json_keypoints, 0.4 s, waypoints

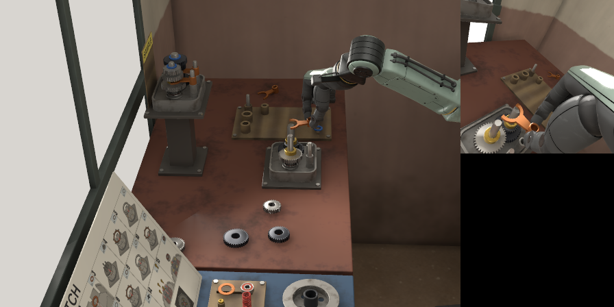R 476 99 150, 18 6 -98, 70 -71 8, 2, tips 21 42 148, 21 72 150, 8 54 76, -14 52 67. Base. Camera -75 1550 1079, 39 -74 -55, -90 -44 -5
{"arm": {"points": [454.9, 91.7, 267.6, 468.3, 106.4, 148.7, 483.8, 90.8, 150.6], "thumb": [20.5, 41.9, 148.2], "index": [21.2, 72.2, 150.1], "middle": [8.2, 54.0, 76.2], "ring": [-13.6, 51.6, 67.5]}, "base": [0.0, 0.0, 0.000]}

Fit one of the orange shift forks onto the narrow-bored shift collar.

{"arm": {"points": [450.1, 108.3, 267.4, 464.1, 122.9, 148.6, 478.1, 108.6, 150.2], "thumb": [23.0, 54.0, 144.3], "index": [23.1, 60.0, 146.3], "middle": [8.1, 53.1, 76.7], "ring": [-13.6, 50.7, 68.0]}, "base": [0.2, 0.0, 0.000]}
